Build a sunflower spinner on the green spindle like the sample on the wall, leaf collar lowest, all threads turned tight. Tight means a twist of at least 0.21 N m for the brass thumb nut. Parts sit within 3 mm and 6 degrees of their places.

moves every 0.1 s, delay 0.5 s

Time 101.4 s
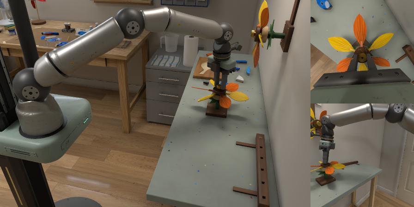C532 R571635499508600503559497419027e482560469

R500500500500497500500
R500500500499482499500
R500500500497466499500
R500500500496454499500
R500500501496447499500
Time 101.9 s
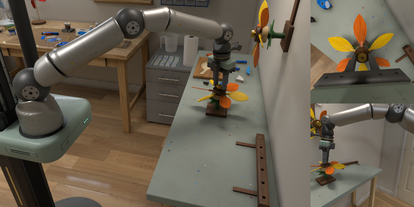C532 R571635499508600502559497420037e482560469

R500500500496445499500
R500500500495444498500
R500500500495444498500e504501489
R500499500495444499500
R501500499496445499500
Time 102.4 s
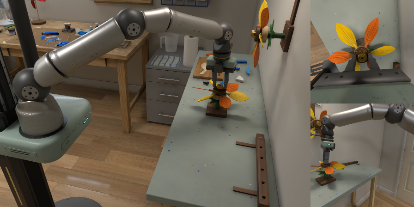C532 R571635499508600503593493464037e483560467

R500500501496444499500
R499500499495444498500
R500501500495444498500
R500500500495445499500
R500500500495445499500
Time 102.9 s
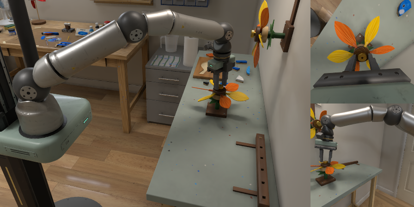C532 R572635499508600502576492564037e485561462

R500499500496444499500
R500500500496444499500e504506490
R500501500495444498500
R500500500495444498500
R500500500496444499500
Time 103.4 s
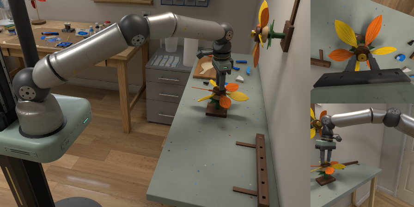C532 R571635499508600502481499598037e486562458

R500501500496445499500
R500500500495445498500
R500499500495444498500
R500500500495444499500e503508493
R500500500496445499500
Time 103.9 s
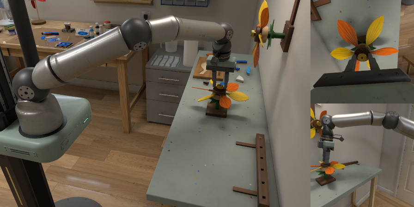C532 R571635499508600503405507530037e488565454

R500501500496444498500
R500500500496445498500
R500500500496450499500
R500500500496458499500
R500500500498476499500
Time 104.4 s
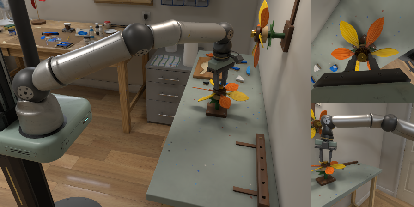C532 R571635499508600502428507431037e489568451

R500500500500492500500
R500500500500499500500
R500500500
R500500500500500500464
R500500500500500500500
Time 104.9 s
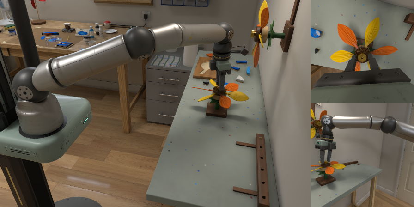C532 R571635499508600502509502400037e490570449

hold
hold
R500500500500503500500
R500500500501518500500
R500500500503535501500e499499501
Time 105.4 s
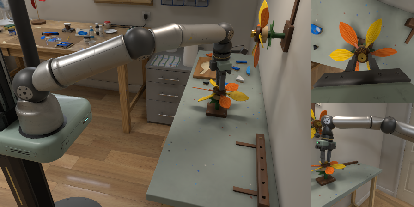C532 R571635499508600503512502401027e490570449

R500500500505547501500
R500500500506553501500
R500500500506555501500
R500500500506556501500
R500500500506556501500
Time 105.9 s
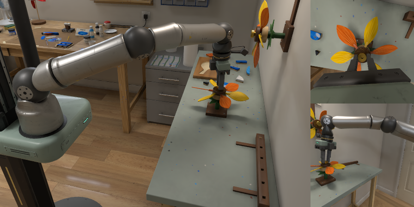C532 R571635499509600502493502400026e490570449

R500500500505556501500e498496502
R500500500505556500500
R500500500505556500500
R500500500505555501500
R500500500505555501500
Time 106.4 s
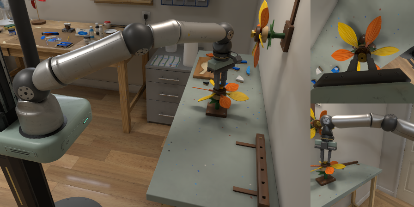C532 R571635499508600502412508454027e489568452

R500500500505556501500
R500500500504556502500
R500500500505556502500e499499505
R500499500505556501500
R500499500506556501500
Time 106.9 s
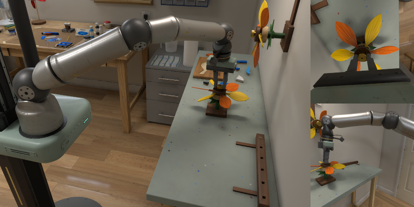C532 R571635499508600503417505555027e488565454

R500499501506556502500
R500500501506556502500
R500500501506556501500
R500500500506555500500
R500500500506556500500
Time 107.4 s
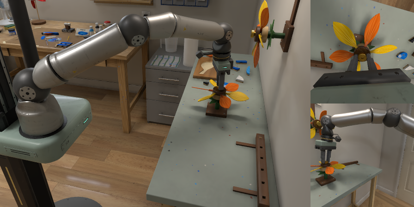C532 R571635499509600501508498600027e486563458

R500500500506556500500e497494503
R500500501505556500500
R500500501505556500500
R500500501505555501500
R500500500504549501500
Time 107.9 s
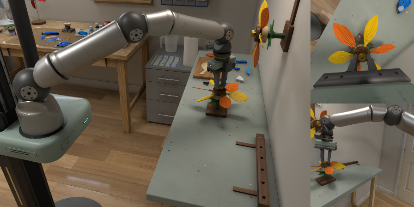C532 R571635499507600502591493541027e485562463

R500500500503541501500
R500500500502525500500
hold
hold
hold
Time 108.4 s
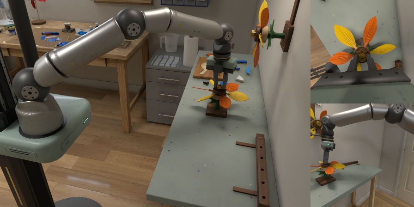C532 R571635499508600503581495441027e483560467

R500500501500500500510
hold
R500500500
hold
R500500500499490500500
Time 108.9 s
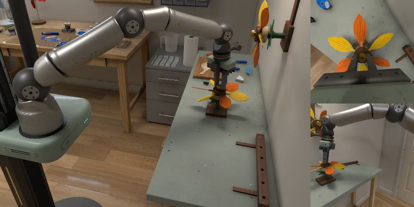C532 R571635499509600502559497420026e482559469

R500500500498473500500
R500500499497459499500
R500500499496450499500e503501489
R500500500495446499500
R500500500495445499500
R500499501496444498500
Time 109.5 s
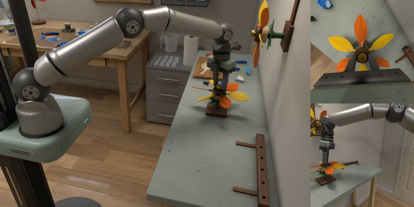C532 R571635499509600502564496423036e482560469

R500500500496444498500
R500500500496444499500
R500500500495444499500
R500500500495445498500e504504490
R500500500495445499500
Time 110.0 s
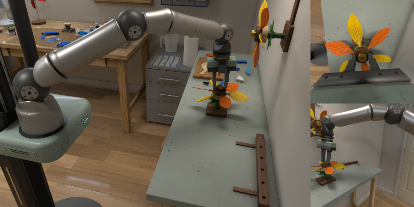C532 R571635499508600502600492506037e484561465

R500501499495444499500
R500500500496444498500
R500499500496444498500
R500500500495445499500
R500501500495445499500
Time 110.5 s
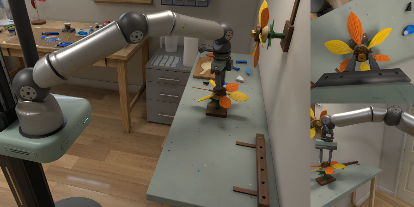C532 R571635499509600503543494590037e485562460

R500501500495444499500
R500500499495444498500
R500500501496444498500e503504491
R500499500496444499500
R501501499495444499500
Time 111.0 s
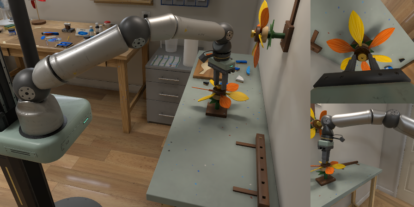C532 R571635499508600503442503581037e487564456

R500500501495444498500
R500500500496445498500
R500500499496445498500e504506492
R500500500495444498500
R500500500495447499500
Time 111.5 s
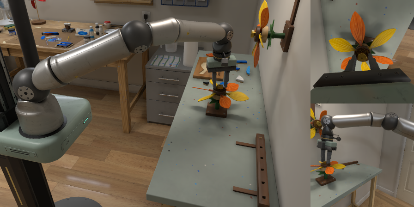C532 R571635498508600503401508488037e489566452

R500500500496453499500
R500501500497467499500
R500500500499485499500
R500500501500496500500
hold
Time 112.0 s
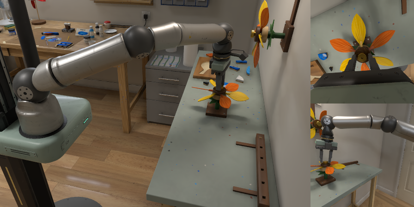C532 R571635499509600503463506407037e490569449

hold
R500500500500501500464
hold
R500500500500500500500
hold
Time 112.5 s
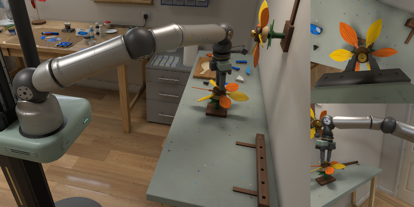C532 R572635499508600503512502401036e491570449

R500500500501509500500
R500500500502526501500
R500500500504541501500
R500500500505551501500e499497500
R500500500506555501500
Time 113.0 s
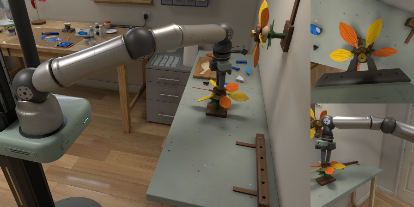C532 R571635499508600503511502401026e491570449

R500500501506556501500
R500500501506556501500
R500500501506555500500
R500500500506556500500
R500500500505556500500
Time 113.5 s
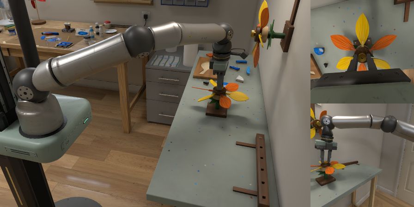C532 R571635499508600501457505410027e490569450

R500500500505555501500e497495503
R500500500505556501500
R500500500504556501500
R500500501504556502500
R500500501505556502500
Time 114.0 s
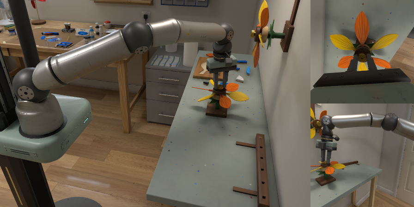C532 R571636499508600503400508495027e489566453

R500500500505556501500e498497504
R500500500505555501500
R500500500506556501500
R500499501506556501500
R500499501506556501500
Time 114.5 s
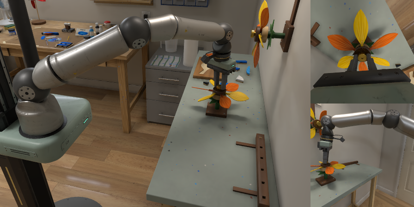C532 R571636499508600502447503585027e487564457

R500499500506556501500
R500499500507556500500
R500499500506555500500
R500499500505555500500e497495504
R500499500505556500500
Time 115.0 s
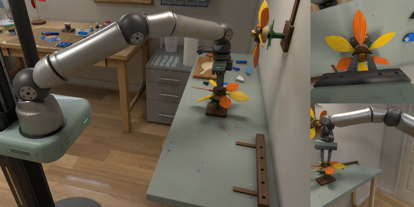C532 R571636499508600501548495587027e485562461

R500499500505556500500
R500500500504553501500
R500500500504547501500
R500500500503533500500
R500500500501515500500
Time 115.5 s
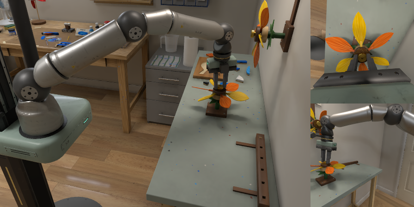C532 R571636499507600502600493500027e484561465

hold
hold
R500500500500500500510
hold
hold
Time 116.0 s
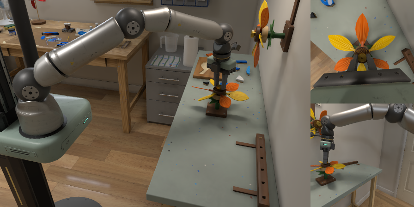C532 R571636499509600503562497422027e482560469

R500500500
R500500500500497500500
R500500500499484500500
R500500500497468500500
R500500500496457499500
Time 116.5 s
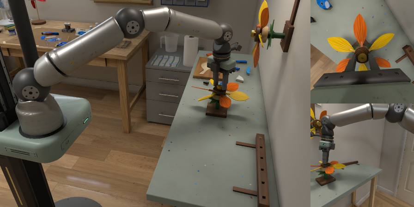C532 R571636499509600502559497420037e482560469

R500500500496451499500
R500499500496448499500e503501488
R500500500496448499500
R500500500496448498500
R500500500496448498500
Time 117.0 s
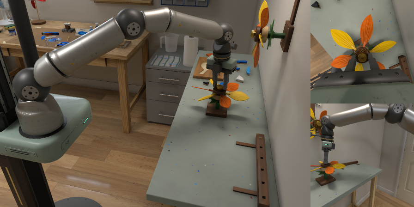C532 R572636499508600502583495444037e483560468

R500500499496448499500
R500500500496448499500
R500500501496448499500
R499500500495448499500
R500501500495448498500
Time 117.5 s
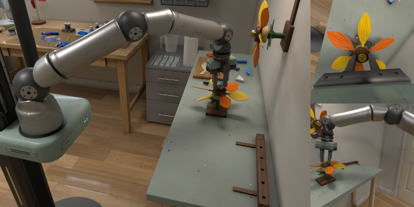C532 R571636499509600503592491538037e484561463

R500500500496448498500
R500500499496448499500e504506490
R500500500495448499500
R500500500495448499500
R500500500496448499500
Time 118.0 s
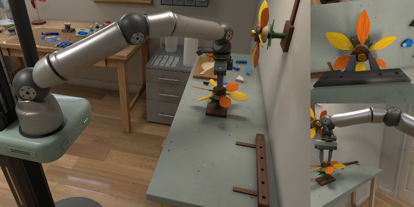C532 R571636499508600502518496598037e486562460

R500500499496448499500
R500500500496449498500
R500500501496453498500
R500500500497461499500
R500500500498477500500
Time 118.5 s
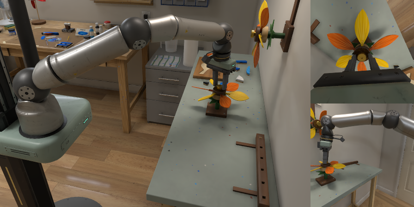C532 R571636499508600502427504568037e487564456

hold
hold
R500500500
R500500500500500500464
hold
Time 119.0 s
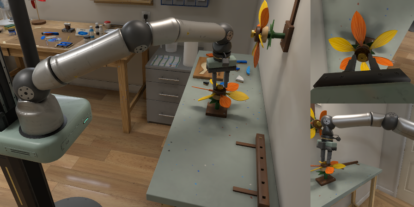C532 R571635499508600503401508491037e488566453

hold
hold
R500500500500503500500
R500500500502518500500e500499498
R500500500503535500500
R500500500504547501500
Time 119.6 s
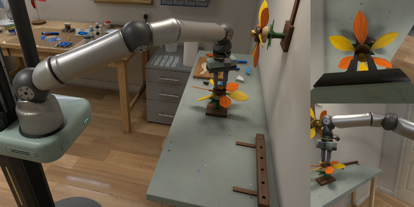C532 R571636499508600503401508488027e489566453

R500500500504553501500
R500500500505556501500
R500500500505557501500
R500500500505557502500e498498505
R500500500505556502500
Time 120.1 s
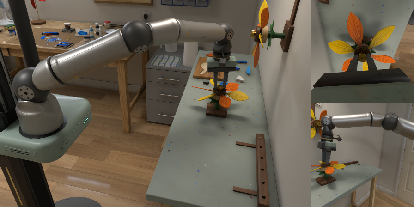C532 R571636499508600503402508516027e488566453

R500500500506556502500
R500500500506557502500
R500500500506557501500
R500500500506557501500
R500500500506558501500
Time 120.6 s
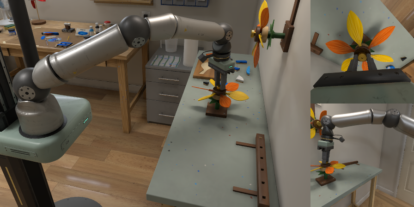C532 R572636499509600502465501594027e487563457

R500500500505558501500
R500500500505558501500e498497505
R500500500505556501500
R500501499505552501500
R500501500504543500500
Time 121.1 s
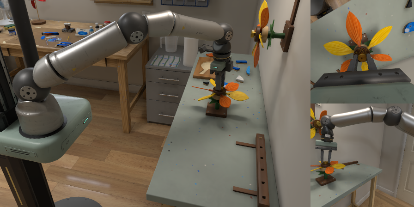C532 R571636499508600502564493576027e485562461

R500501500502526500500
hold
hold
R500501501500501499500
hold
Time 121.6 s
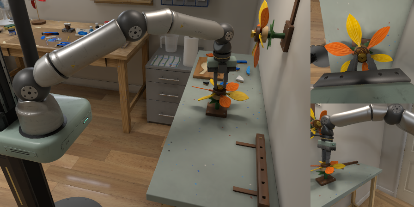C532 R571636499507600503598493482027e484561465

hold
R500501500500500500523
hold
hold
hold
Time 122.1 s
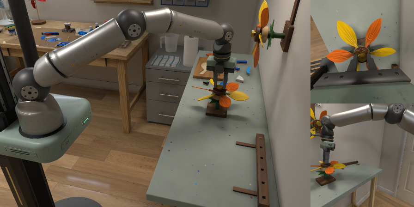C532 R571636498508600503592494460027e483560466

R500497500
R498489500500500499500
R494481498501500497500
R482480494502500494500
R472483491503500491500
